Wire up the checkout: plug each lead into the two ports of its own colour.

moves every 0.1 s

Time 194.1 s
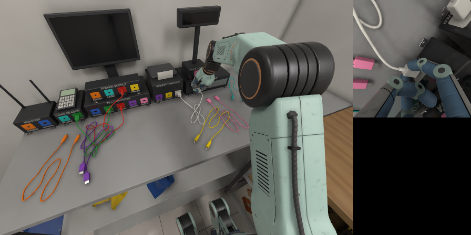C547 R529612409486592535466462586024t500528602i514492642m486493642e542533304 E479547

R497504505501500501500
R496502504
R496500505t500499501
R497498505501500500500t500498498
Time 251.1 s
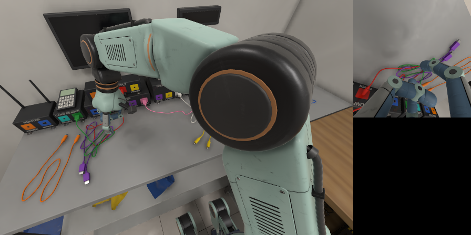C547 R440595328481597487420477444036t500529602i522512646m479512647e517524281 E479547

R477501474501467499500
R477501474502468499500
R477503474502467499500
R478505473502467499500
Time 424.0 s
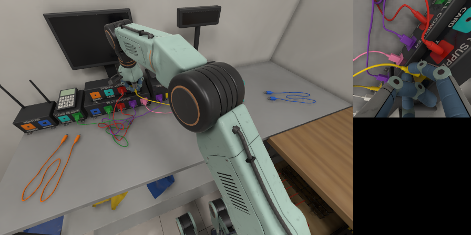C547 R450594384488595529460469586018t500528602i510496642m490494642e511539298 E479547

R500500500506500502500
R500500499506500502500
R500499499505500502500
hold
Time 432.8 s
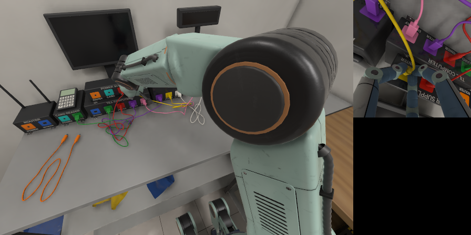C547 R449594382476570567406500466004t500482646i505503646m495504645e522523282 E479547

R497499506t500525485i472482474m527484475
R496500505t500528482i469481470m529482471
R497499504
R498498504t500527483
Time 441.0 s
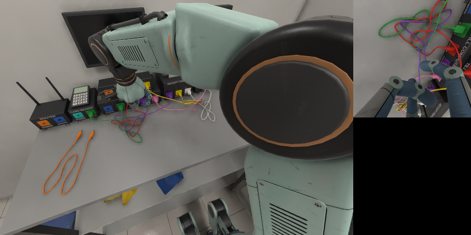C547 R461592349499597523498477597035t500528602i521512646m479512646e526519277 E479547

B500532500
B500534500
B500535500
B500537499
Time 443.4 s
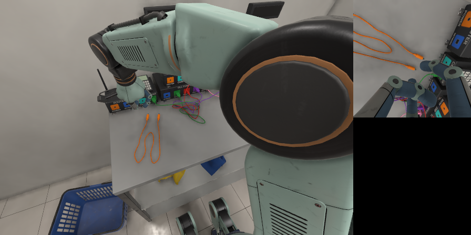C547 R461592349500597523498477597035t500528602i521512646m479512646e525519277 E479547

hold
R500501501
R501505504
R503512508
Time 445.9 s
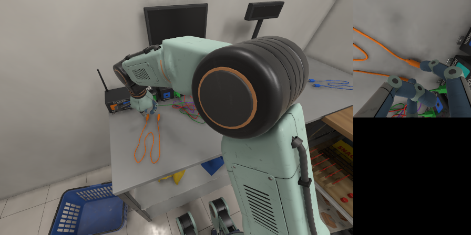C547 R463613361500597523500477597035t500528603i521512646m479512646e519526286 E479547

R497504498
R498503498
R498503498500501500500
R498504499
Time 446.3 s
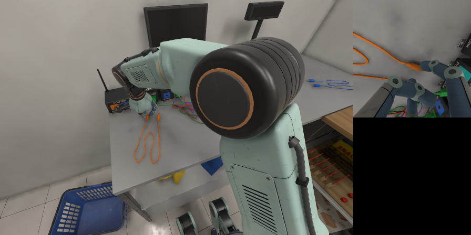C547 R462615360500597523501477597035t500528602i521512646m479512646e519526286 E479547

R499505500
R500505500
R500505500
R500505500
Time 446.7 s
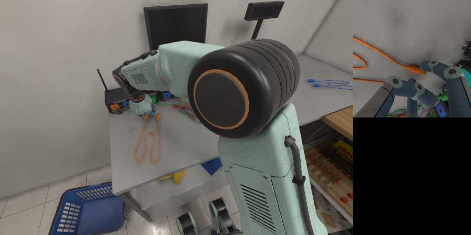C547 R462617360500597523501477597035t500528603i521512646m479512646e518527286 E479547

R500505500
R500504500
R500504500
R500504500
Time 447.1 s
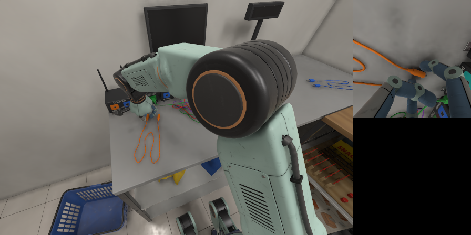C547 R462619360500597523501477597035t500528602i521512646m479512646e518527287 E479547

R500504500
R500504500
R500505500
R500500500
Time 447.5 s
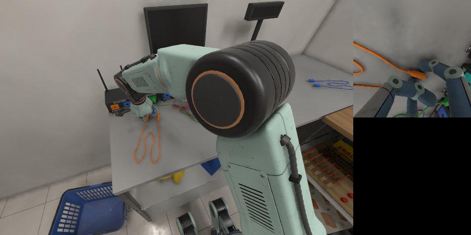C547 R462620360500597523501477597035t500528603i521512646m479512646e517527287 E479547

Ri501501502m500501501
R500500500
Ri500500501
hold
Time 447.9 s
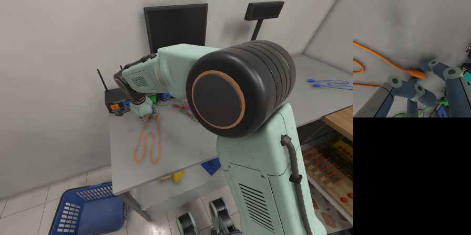C547 R462619360500597523501477597036t500528602i521513647m479513647e518527287 E479547

Ri500500499m500499500
Ri500499499
R500500500i500499498
hold
Ri500501500m500500499
Ri500501501
hold
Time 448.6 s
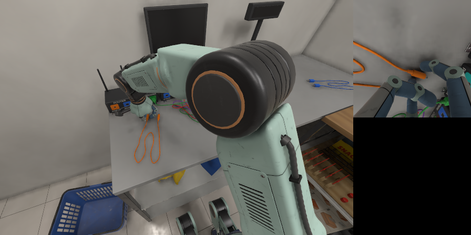C547 R462619360500597523501477597036t500528602i521512646m479512646e518527287 E479547

hold
Ri487492500m513493500
Ri480488493m520489494
Ri479488491m520488492
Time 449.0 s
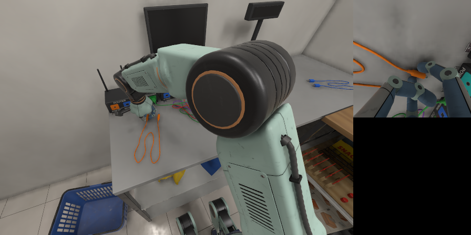C547 R462619360500597523501477597022t500528602i512507646m488507646e518527287 E479547

Ri478487485m517490490
Ri476489482m524489483
Ri475493481
Ri473496481m524495484
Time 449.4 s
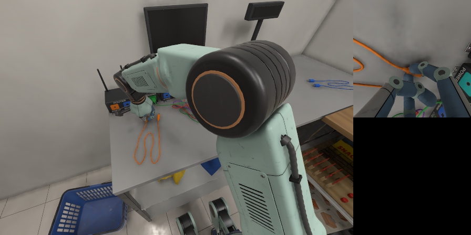C547 R462619360500597523501477597016t500528603i509498643m490498643e518527287 E479547

Ri473498482m523498486
hold
hold
hold
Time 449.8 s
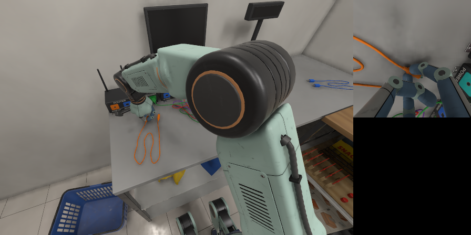C547 R462619360500597523501477597016t500528602i508499642m489497643e518527287 E479547

R500492500
R498484499500499500500
R488476497500494500500
R476472495501488500500
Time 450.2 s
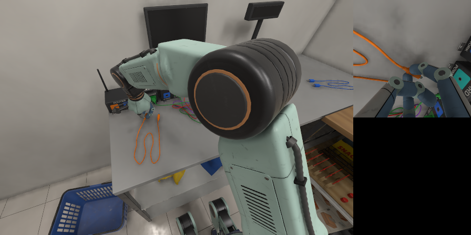C547 R460613359500597523497477597016t500528603i508499642m489497643e518526286 E479547

R460479491501482500500
R448490488501478500500
R444501491501477501500
R449508497501478501500
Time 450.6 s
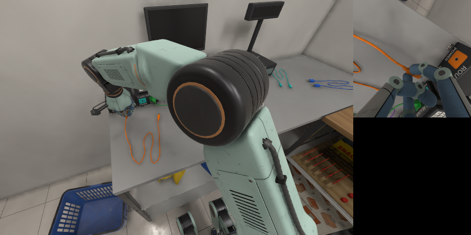C547 R440608355493597523468476592016t500528602i508499642m489497643e510531286 E479547

R461511508501484501500
R475511517501492501500
R487509518
R494506513
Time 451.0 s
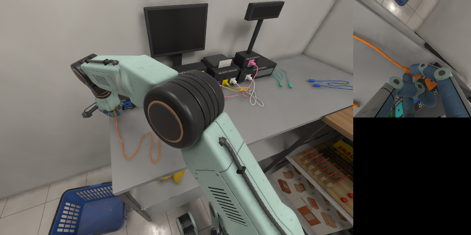C547 R427612360489597523455475585016t500528603i508499642m489497643e501541292 E479547

R498502507
hold
hold
hold
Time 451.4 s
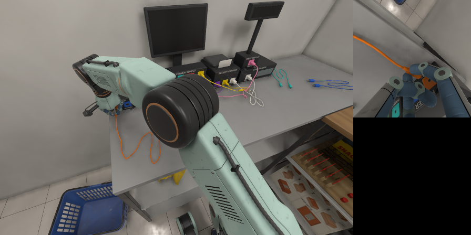C547 R427613362488597523455474585016t500528602i508499642m489497643e500542293 E479547

R498500505501498500500
R496501510
R496501509501498499500
R497501506
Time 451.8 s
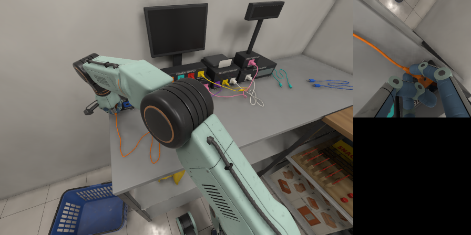C547 R425613365489596524452474584016t500528602i508499642m489497643e499545294 E479547

R498499504500500500500
R499500505
R499500505
R498500504
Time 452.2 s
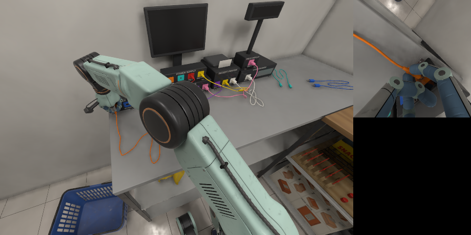C547 R425613367489597524453474584016t500528602i508499642m489496643e497547296 E479547

R498499503
R499499503
R499499503501500501500
R499499503502500501500
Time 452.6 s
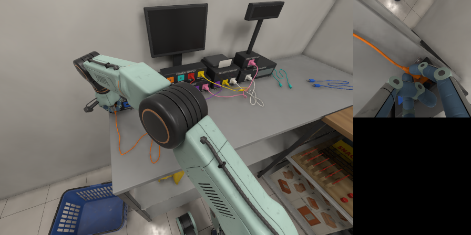C547 R424612368488596524453473584016t500528602i508498642m489495642e497549296 E479547

R499499503
hold
hold
hold
hold
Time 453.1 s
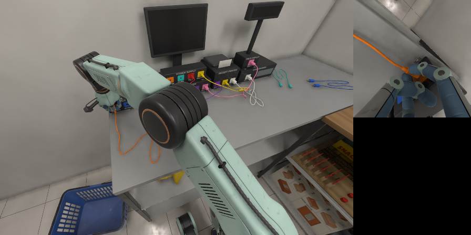C547 R424612369488596525453472584017t500528603i508498642m489495642e497548296 E479547

hold
R501500500499500500500
R501501498
R502501495499500499500
R504501492
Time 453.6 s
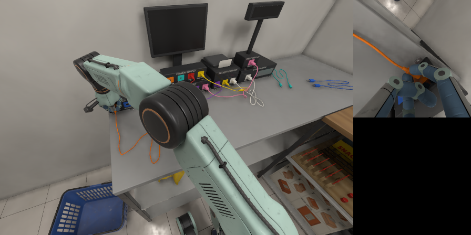C547 R424612368488596524452473584016t500528602i508500642m489497643e497548296 E479547

R505501489
R505499488
R503499491
R502500494
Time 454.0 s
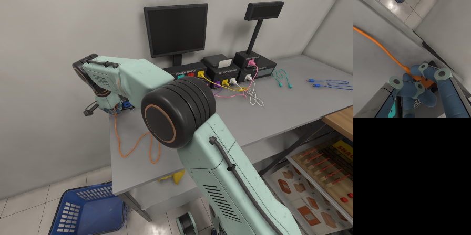C547 R426613364488596524452474584015t500528603i507501642m488497643e499544293 E479547

hold
hold
hold
hold
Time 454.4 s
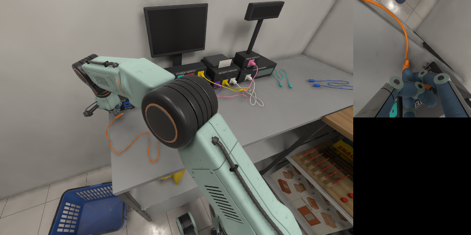C547 R426613363489597524452474584017t500528602i494506637m506490631e500543293 E479547

hold
hold
R505500499t500499499
R510500497
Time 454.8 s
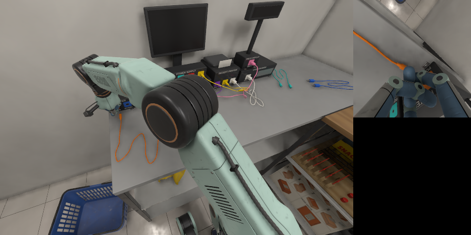C547 R427613363489597523452474584017t500528602i494504637m510489628e500542293 E479547

R514500496t500500499
R516500495t500500499
R516500495t500499499
R514500495
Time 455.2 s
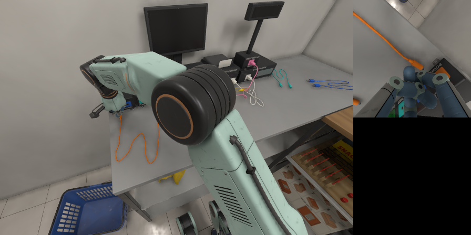C547 R433613361488596524452474584017t500528600i494504637m510489628e505536290 E479547

R509500497t500499499
R504499499t500500498
R500500501
R496500502
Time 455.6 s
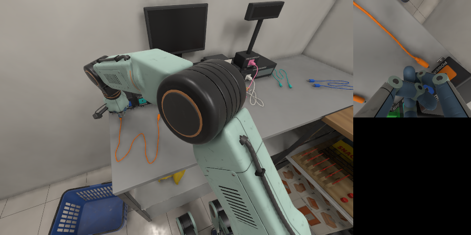C547 R436613360488596524452474584017t500527598i494504637m510489628e507535290 E479547

R492501502t500500501
R490501503
R487500504t500500502
R485500504
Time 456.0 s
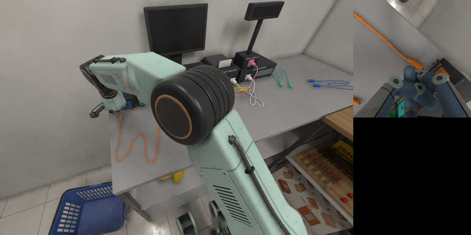C547 R432613361489597523452474584017t500527599i494504637m511489627e504538291 E479547

R486500503t500499498
R489500503t500499499
R493500503t500499499
R496500502t500500499
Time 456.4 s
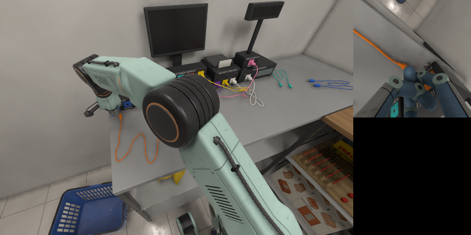C547 R427613363489597523452474584016t500527598i494504637m511489627e500543293 E479547

Rt500500499
Rt500500501
hold
R500500500t500501502
Rt500501502i507498504m496507506
Rt500501502i509499505
